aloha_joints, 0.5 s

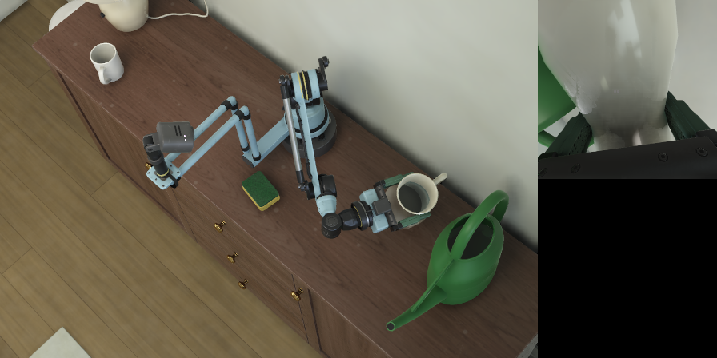R joints 37 31 135 86 102 -72, 414 -51 229, 42 90 -8, -85 43 32, 89. Camera 898 -763 1909, -40 27 -87, 71 70 -11
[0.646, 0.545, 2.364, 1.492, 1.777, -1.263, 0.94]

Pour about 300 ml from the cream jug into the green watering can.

[0.556, 0.652, 2.090, 1.469, 1.846, -0.917, 0.84]
